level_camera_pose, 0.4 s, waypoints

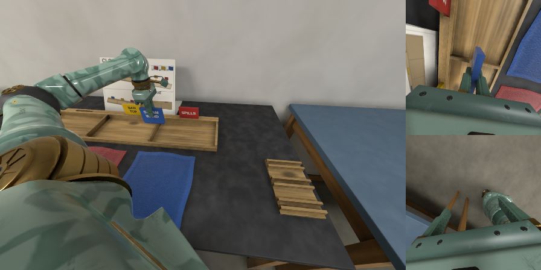R 465 278 -311, -1 100 0, -69 -1 -73, 110. L -230 345 515, 2 100 0, -10 1 -100, 11. Base. Head 45 43. Camera 457, 0 68 73, 100 0 0
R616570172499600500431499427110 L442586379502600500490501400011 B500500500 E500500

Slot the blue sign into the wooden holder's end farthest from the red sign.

L409586392502600501490501400000 E499500
